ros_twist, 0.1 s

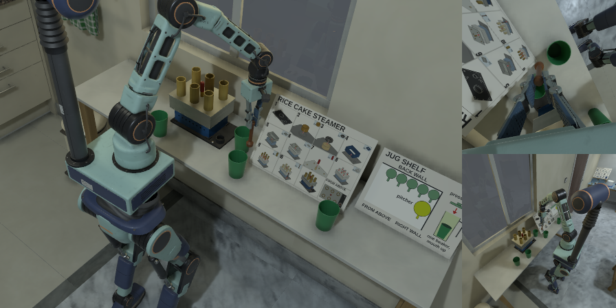R 446 -191 221, 0 -1 -100, -93 36 0, 18. Base. Camera -737 -800 1308, 63 37 -69, 55 -83 6

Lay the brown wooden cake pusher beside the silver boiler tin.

twist: {linear: {x: 0.062, y: 0.238, z: 0.014}, angular: {x: 0.02, y: 0.00, z: 0.41}}
gripper: {position: 0.001}
cmd_vel: {linear: {x: 0.000, y: 0.000}, angular: {z: 0.00}}
